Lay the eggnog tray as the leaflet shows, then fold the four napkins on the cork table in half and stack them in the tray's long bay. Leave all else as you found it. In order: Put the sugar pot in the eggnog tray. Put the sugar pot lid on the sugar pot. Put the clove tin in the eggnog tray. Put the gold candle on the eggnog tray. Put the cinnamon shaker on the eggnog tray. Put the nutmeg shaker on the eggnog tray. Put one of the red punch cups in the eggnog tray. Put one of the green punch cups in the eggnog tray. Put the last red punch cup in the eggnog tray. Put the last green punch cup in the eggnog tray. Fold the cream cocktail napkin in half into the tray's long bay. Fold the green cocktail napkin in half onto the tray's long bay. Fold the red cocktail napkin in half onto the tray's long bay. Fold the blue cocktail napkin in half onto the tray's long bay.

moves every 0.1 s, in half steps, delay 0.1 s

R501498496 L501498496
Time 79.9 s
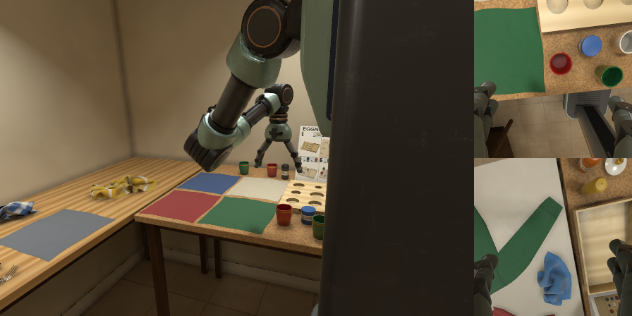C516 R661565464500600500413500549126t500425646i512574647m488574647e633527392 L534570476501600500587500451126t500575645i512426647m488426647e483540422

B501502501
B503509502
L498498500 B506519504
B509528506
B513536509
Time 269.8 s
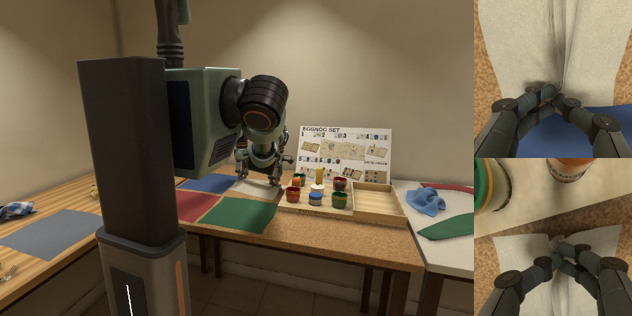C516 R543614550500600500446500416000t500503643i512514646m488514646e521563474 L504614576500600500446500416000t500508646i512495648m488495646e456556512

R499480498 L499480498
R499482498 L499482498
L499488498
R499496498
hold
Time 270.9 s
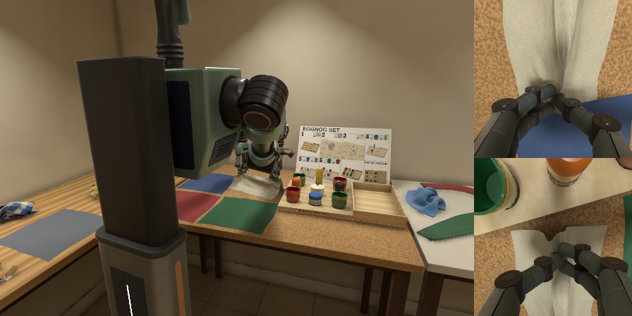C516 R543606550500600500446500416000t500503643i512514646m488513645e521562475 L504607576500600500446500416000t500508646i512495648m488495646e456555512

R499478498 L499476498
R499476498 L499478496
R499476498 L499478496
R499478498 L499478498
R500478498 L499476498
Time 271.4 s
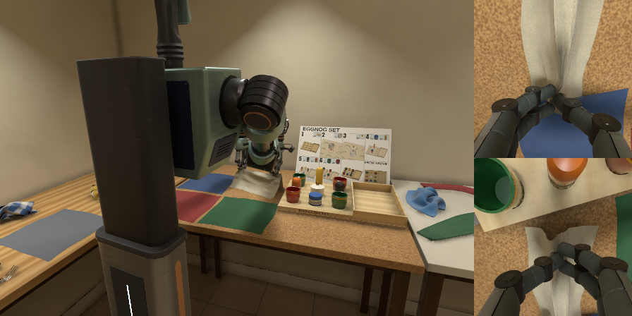C516 R543601550500600500446500416000t500503643i512514646m488513645e521561475 L504601576500600500446500416000t500508646i512495648m488495646e457555512

R500476498 L499476498
R499478498 L499478498
R499480498 L499480498
R499482498 L499482498
R499488498 L499488498
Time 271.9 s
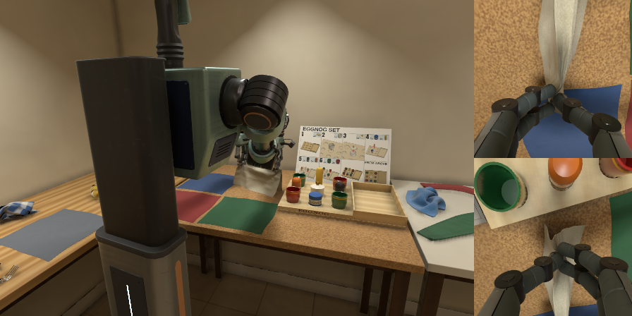C516 R543596550500600500446500416000t500503643i512514646m488513645e521559477 L504596576500600500446500416000t500508646i512495648m488495646e458553512

hold
hold
hold
hold
hold
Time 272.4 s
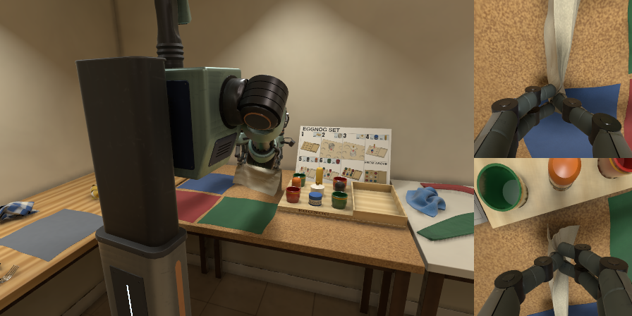C516 R543595550500600500446500416000t500503643i512514646m488513645e521559477 L504595576500600500446500416000t500508646i512495648m488495646e458553512

hold
R500496498 L499496498
R500490498e503488503 L499488498e501486504
R499476498e503474503 L499476498e501472504
R499462498e503460503 L499462498e501458504
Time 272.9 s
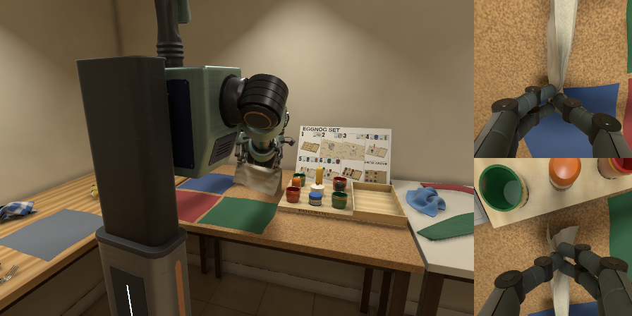C516 R544593551500600500446500416000t500503643i512514646m488513645e521558477 L504593576500600500446500416000t500508646i512495648m488495646e458552513

R499452496e503454503 L499452498e501452504
R499442496e503450505 L499442498e502448507
R499448498e503452505 L499448498e501450504
R499456498e503454503 L499458496e501454504
R499460498e504456501 L499460496e499454504
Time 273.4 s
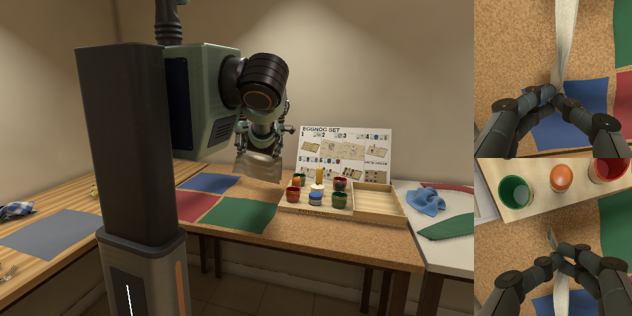C516 R543580550500600500446500416000t500503643i512514646m488513645e521547477 L504581576500600500446500416000t500508646i512495648m488495646e458541513

R499456498e503454503 L499456498e501452504
R499456498e503454503 L499454498e501452504
R499454498e503454503 L497456497e501452504
R499456498e503454503 L497456497e499452504
R499458498e503454503 L499458498e499452504
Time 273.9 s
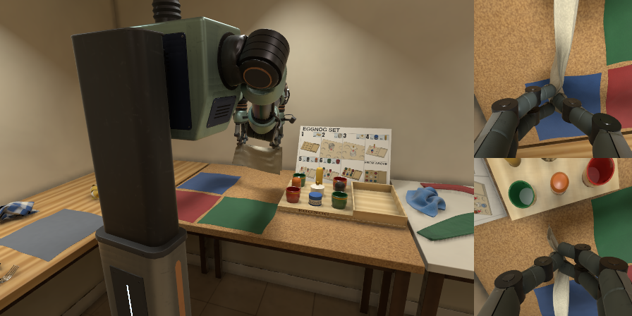C516 R543569550500600500446500416000t500503643i512514646m488513645e521535477 L504569576500600500446500416000t500508646i512495648m488495646e458529513

R499462498e504454501 L499460498e499452504
R499474496e504464499 L499474498e499460504
R501488496
R500496498
hold
